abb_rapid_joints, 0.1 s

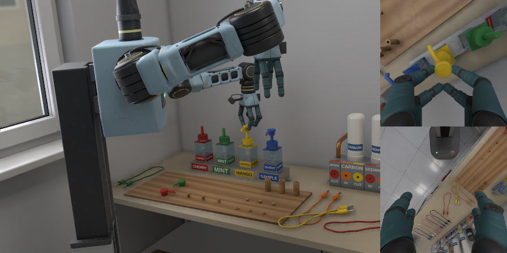R joints 109 21 -88 98 109 -96 -12, 411 -17 1257, 0 0 -100, 0 100 0, 112, tips 19 -66 131, 19 66 131, -19 66 131, -19 -66 131. L joints 33 56 -14 61 54 -95 -88, 469 565 1012, 0 -1 -100, -31 95 -1, 25, tips 19 20 130, 19 -22 131, -19 -8 126, -19 6 126. Torso joints 858. Base. Camera 112 -1282 1482, 6 97 -24, 99 -8 -8
T_ROB_R: MoveAbsJ [109.3,21.2,-87.7,98.1,109.1,-96.5,-11.6], vmax, fine, tool0;
T_ROB_R: g_MoveTo 111.7;
T_ROB_R: Set_thumb [18.6,-65.8,131.2];
T_ROB_R: Set_index [18.6,65.7,131.2];
T_ROB_R: Set_middle [-18.6,65.7,131.2];
T_ROB_R: Set_ring [-18.6,-65.7,131.2];
T_ROB_L: MoveAbsJ [32.7,55.7,-14.2,61.2,54.3,-94.5,-87.8], vmax, fine, tool0;
T_ROB_L: g_MoveTo 25.4;
T_ROB_L: Set_thumb [18.8,20.1,130.3];
T_ROB_L: Set_index [18.6,-21.6,130.7];
T_ROB_L: Set_middle [-18.6,-7.7,126.4];
T_ROB_L: Set_ring [-18.6,6.4,126.3];
Set_torso [857.9];
Set_base [0.0,0.0,0.0];

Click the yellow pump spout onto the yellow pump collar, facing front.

T_ROB_R: MoveAbsJ [109.2,21.1,-87.7,98.0,109.1,-96.5,-11.7], vmax, fine, tool0;
T_ROB_L: MoveAbsJ [32.7,55.6,-14.2,61.1,54.2,-94.5,-87.8], vmax, fine, tool0;
T_ROB_L: g_MoveTo 10.7;
T_ROB_L: Set_thumb [18.8,9.9,127.3];
T_ROB_L: Set_index [18.6,-4.4,124.6];
T_ROB_L: Set_middle [-18.6,-5.7,125.7];
T_ROB_L: Set_ring [-18.6,4.8,125.4];
Set_base [-0.1,0.1,0.0];
